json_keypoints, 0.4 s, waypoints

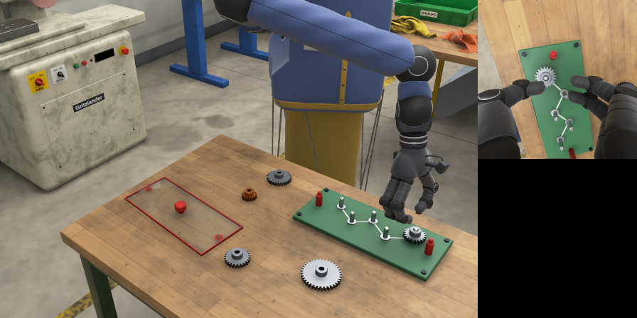R 788 206 973, 24 8 -97, 69 -71 11, 40, tips 0 -32 158, 15 30 161, -15 30 160. Base. Camera 1773 -29 1754, -83 -15 -54, -15 99 -4
{"arm": {"points": [759.0, 195.9, 1088.6, 767.2, 227.0, 969.2, 808.6, 184.1, 975.9], "thumb": [0.0, -32.0, 158.0], "index": [15.2, 30.5, 160.5], "middle": [-15.2, 30.4, 160.4]}, "base": [0.0, 0.0, 0.000]}

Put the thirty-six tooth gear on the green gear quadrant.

{"arm": {"points": [799.1, 42.2, 1082.1, 846.4, 90.8, 978.6, 885.1, 47.7, 993.4], "thumb": [0.0, -31.9, 158.9], "index": [15.2, 30.7, 160.4], "middle": [-15.2, 30.1, 160.4]}}
